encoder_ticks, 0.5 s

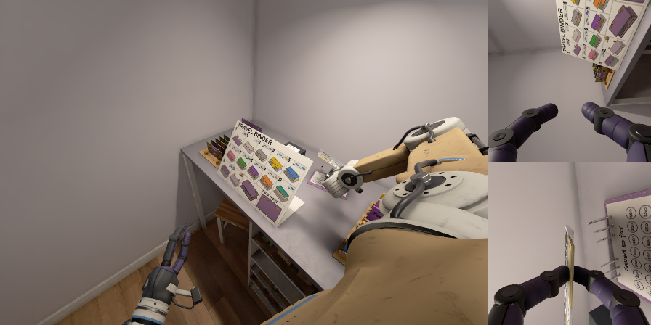R joints 41 85 -95 93 -11 -71 -11, 256 -771 136, 22 -89 -39, 18 43 -88, 0, tips 0 -6 144, 0 7 145. L joints 33 15 -97 102 43 -18 24, 367 -104 230, 66 -75 0, 2 2 -100, 24, tips 0 21 146, 0 -20 147. Torso joints 696. Base. Head -40 39. Camera 79 -59 667, 59 -50 -63, -65 -76 0
2517,3010,967,3101,1922,1238,1919,0,0,-6,144,0,7,145,2419,2215,945,3213,2540,1843,2327,24,0,21,146,0,-20,147,696,0,0,2048,1591,2492

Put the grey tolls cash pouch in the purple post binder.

2450,2797,913,2868,1927,1113,1857,0,0,22,125,0,-34,113,2416,2216,949,3215,2538,1844,2340,24,0,21,146,0,-20,147,696,0,0,2048,1592,2492
